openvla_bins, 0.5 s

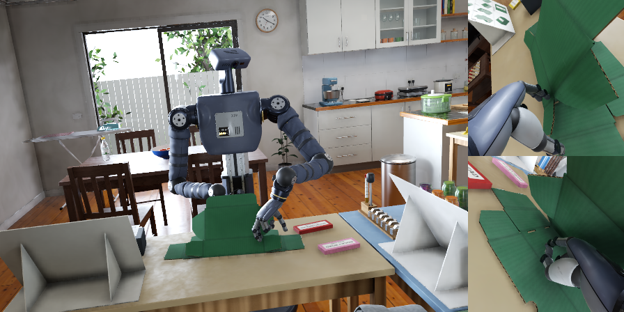R 23 337 1561, 19 98 3, 42 -5 -91, 0, tips 33 78 94, 28 110 122, 5 41 64, -10 37 59, -22 38 55. L 141 286 1437, 28 93 22, 95 -31 10, 84, tips 15 5 124, 27 -90 127, 6 -98 125, -10 -40 66, -22 -39 60. Base. Camera 659, -9 -97 -21

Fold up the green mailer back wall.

128 128 128 128 128 128 0 128 128 128 128 128 128 128 128 128 128 128 128 128 128 128 131 131 80 128 125 131 230 128 128 128 126 118 127 128 128 128 128 128 128 128 128 128 128 128 128
